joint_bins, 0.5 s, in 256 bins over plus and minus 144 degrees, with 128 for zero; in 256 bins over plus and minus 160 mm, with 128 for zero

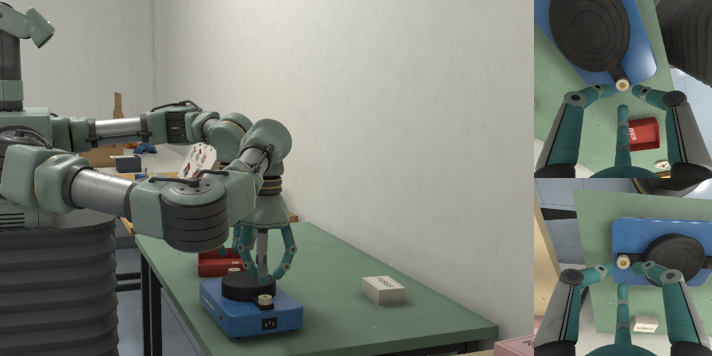R joints 78 49 -67 109 -143 134 122, 472 -266 118, 0 0 -100, 41 91 0, 31, tips 0 -23 147, 20 12 147, -20 12 147. L joints 95 2 -91 88 -120 108 -123, 460 -81 117, 0 0 -100, -100 -10 0, 30, tips 0 23 146, 20 -12 147, -20 -12 147. Torso joints 301. Base. Camera 114 -1424 489, 29 94 -16, 96 -30 0

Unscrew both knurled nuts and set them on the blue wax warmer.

124 128 128 128 127 125 129 56 128 128 128 128 128 128 128 128 128 125 128 126 128 126 126 130 55 128 128 128 128 128 128 128 128 128 128 128 128 128
